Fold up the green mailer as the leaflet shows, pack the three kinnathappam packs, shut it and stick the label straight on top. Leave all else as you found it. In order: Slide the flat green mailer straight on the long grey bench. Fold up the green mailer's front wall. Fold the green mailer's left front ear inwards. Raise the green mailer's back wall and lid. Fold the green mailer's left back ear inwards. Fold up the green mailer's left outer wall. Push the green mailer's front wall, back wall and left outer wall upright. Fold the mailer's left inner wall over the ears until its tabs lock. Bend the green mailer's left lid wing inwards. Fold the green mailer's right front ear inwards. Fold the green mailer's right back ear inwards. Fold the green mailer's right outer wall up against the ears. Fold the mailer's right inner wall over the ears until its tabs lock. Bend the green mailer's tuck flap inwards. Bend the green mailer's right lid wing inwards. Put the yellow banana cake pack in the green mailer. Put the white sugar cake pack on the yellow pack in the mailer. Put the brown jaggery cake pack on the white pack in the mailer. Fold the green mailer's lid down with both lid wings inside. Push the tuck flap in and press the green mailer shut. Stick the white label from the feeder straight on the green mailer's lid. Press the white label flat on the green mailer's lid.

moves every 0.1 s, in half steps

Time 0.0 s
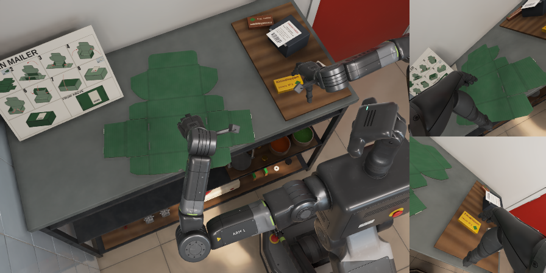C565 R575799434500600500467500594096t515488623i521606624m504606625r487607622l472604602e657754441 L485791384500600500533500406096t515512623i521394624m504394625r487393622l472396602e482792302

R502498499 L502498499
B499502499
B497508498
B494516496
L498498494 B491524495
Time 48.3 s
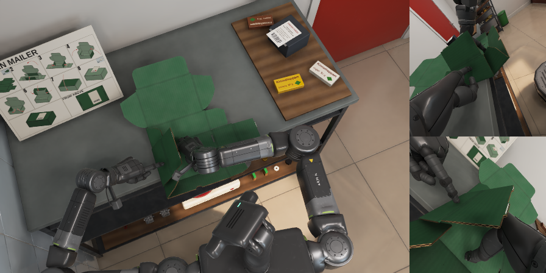C565 R474829380498600501445498584081t515498624i521594625m504594626r488595622l473595607e567788375 L433826361509599506420511441000t528417587i525361603m505460564r490462559l479462555e387788272

Rt499502500 Li497495493
Li500494492
Li504489487
Rm500500501 L504500501501500502500i507492490
Li510496495
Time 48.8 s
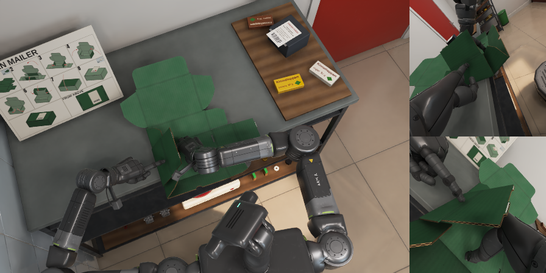C565 R474829380499600501445498584081t515498624i521594625m504594625r488595622l473595607e567788375 L433826361509599507420511441000t528417587i527352590m505460564r490462559l479462555e387788272

Rt499503501 Li510501501
Li508505507
Li503508510
Li496511513
Li489510511
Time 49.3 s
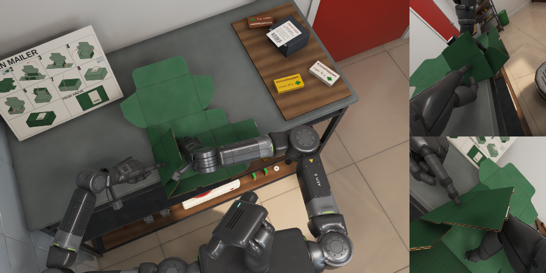C565 R474829380499600501445499584080t515499624i521594625m504594625r488595622l473595607e566788375 L433826361509599507420511441000t528417587i531359600m505460564r490462559l479462555e387788272

L500500500t499505507i487518515m500501506r500502505l501502504
L485476504500504500500t493544533i491572522m500489544r499493542l501500532
L461438510500508500500t489568536i496570518m499452560r497457561l497477552
L444410515501510498500t489569525i499543508m499452547r496449551l491446545
Rt499503500 L438400516503510497500t493552508i501488502m499454519r499451522l492445521
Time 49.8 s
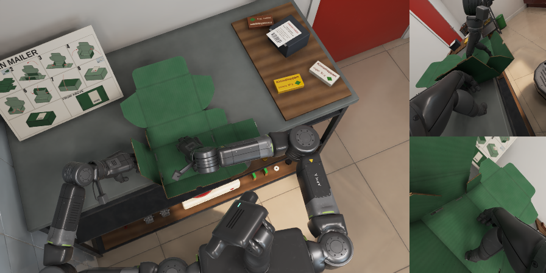C565 R474829380499600501445499584080t515499624i521594625m504594625r488595622l473595607e566788375 L425814363511599507417513445045t517484625i520428625m504419624r487422621l473428611e387788274

L438400516503510495500t497533500i501468501m499470503r501472503l498458497
L440404516501510496500t499520498i501472498m500480500r501478499l500478492
L444414517500506494500t500512497i501486497m500488499r500485499
L451430517497502490500l500494497
R504514499 L463454518492496486500r500497500l501498499
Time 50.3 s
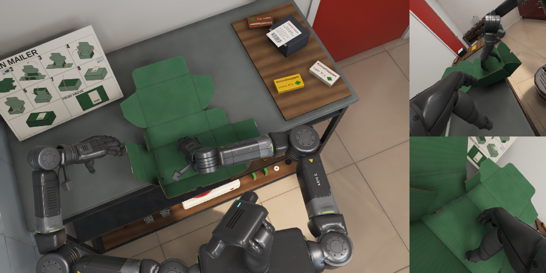C565 R474829380499600501445499584080t515499624i521594625m504595625r488595622l473595607e566788375 L411793367518598507416519449096t515512623i521398625m504394625r488394622l471396602e388786286

L473474522489490480500t500501500l500499500
L481494524486484477500i500496499
R504514499498500499500 L486506524485480475500
Rt500504501 L490514523483478474500
L490514523482476472500e501500502
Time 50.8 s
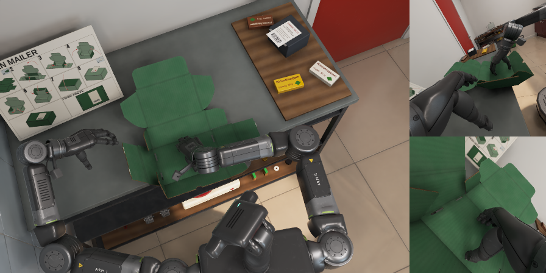C565 R474829380499600501445498584080t515499624i521594625m504594625r488595622l473595607e566788375 L407793372538592499430528435096t515513623i521394624m504394625r488393622l472397603e389786292

L492514523482476472500e500502506
L490512523482476472500
L492514523483478474500
Rm500499500 L489514521483478474500
R506512498 L491516521482478472500
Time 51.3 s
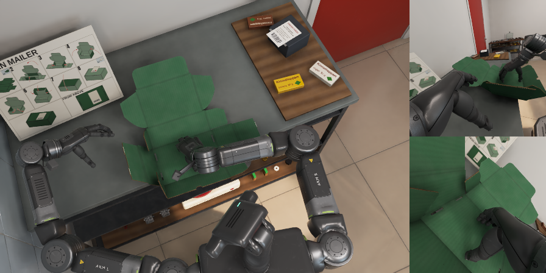C565 R474829380499600501445499584080t515499625i521594625m504595625r488595622l473595607e566788375 L405796378560580495452531418096t515513623i521394624m504394625r488393622l472397603e389788294

R506512498499500498500 L489514521484478471500
L491514521484478471500
R504512499m500499501 L491514519482478472500
L492514519483478474500
L493516520483478474500
